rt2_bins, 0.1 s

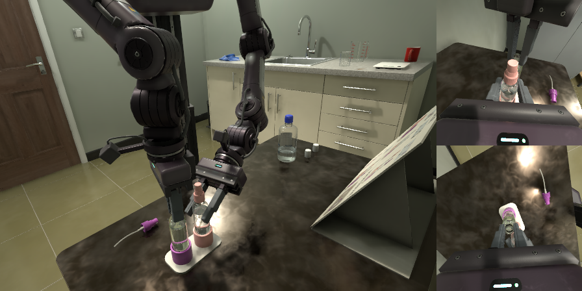R 512 -153 128, 0 0 -100, -100 -4 0, 18. L 496 -104 91, 47 -75 -47, -84 -54 0, 33. Base. Camera 901 -215 436, -84 34 -42, 40 91 -6

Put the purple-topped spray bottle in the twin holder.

0 128 128 128 128 128 128 229 128 128 128 128 128 128 199 128 128 128
